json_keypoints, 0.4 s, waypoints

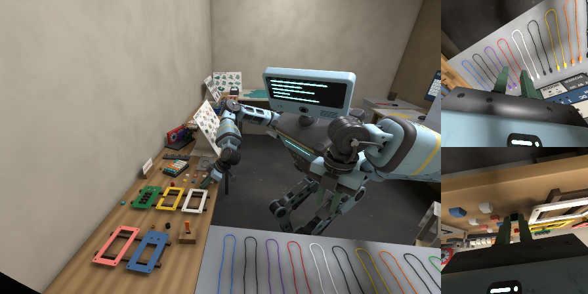R 640 -112 26, 58 -26 -77, 40 91 -1, 17. L 433 383 252, -1 0 -100, -34 94 0, 26. Base. Camera 855 658 645, -33 -82 -46, -93 38 -1
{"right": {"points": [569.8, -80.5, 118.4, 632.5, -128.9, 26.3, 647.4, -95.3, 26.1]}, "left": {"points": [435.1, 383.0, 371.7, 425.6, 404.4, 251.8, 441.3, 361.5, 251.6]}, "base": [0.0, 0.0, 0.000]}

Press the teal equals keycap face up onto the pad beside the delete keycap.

{"right": {"points": [570.2, -79.7, 114.4, 636.2, -120.5, 22.3, 644.3, -102.2, 22.2]}, "left": {"points": [435.0, 383.0, 371.6, 425.5, 404.4, 251.7, 441.3, 361.4, 251.5]}}
